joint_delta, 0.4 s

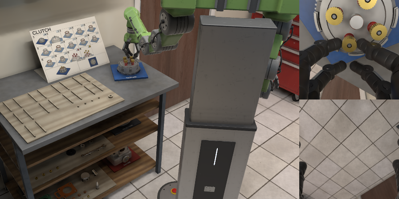R joints 20 -32 52 99 105 165 -5, 350 -297 85, 0 0 -100, 0 100 0, 126, tips 18 -74 147, 18 74 147, -18 74 147, -18 -74 147. L joints 25 40 7 59 130 135 5, 591 430 96, 0 0 -100, 18 98 0, 18, tips 19 17 147, 18 -17 147, -18 -11 147, -18 9 147. Torso joints 747. Base. Camera -1206 246 976, 83 3 -55, 6 -100 3

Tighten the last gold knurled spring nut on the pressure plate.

L500500500500500500500482t500476488i500534481m500535479r500464478 B500500500
